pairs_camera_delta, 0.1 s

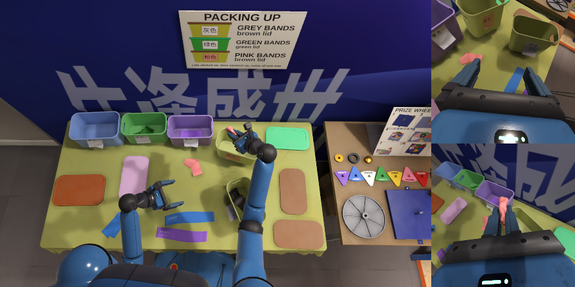R 73 -41 1245, -52 -35 78, 76 -60 25, 15. L -174 216 1265, 72 -6 69, 41 84 -35, 94. Base. Camera 2247, 0 -38 -93

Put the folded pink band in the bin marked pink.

R: position x=+41 y=-23 z=+12 rotation rx=+0.0 ry=-0.7 rz=-1.7 grip=-7 | L: position x=+0 y=+0 z=+0 rotation rx=+0.0 ry=+0.1 rz=+0.1 | base forward=+0 left=+0 turn_left=+0.0
